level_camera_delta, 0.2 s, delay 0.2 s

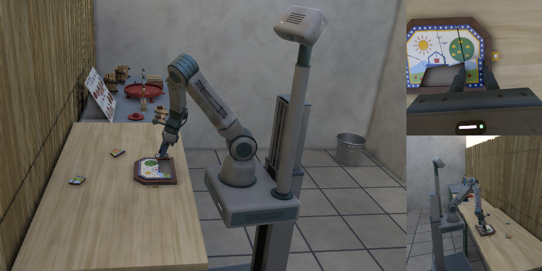R -148 835 1685, -33 94 -4, -19 -2 98, 36. Base. Camera 895, 2 40 92, 100 -6 0

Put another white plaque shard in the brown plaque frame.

R506508509497502502487 B500500500
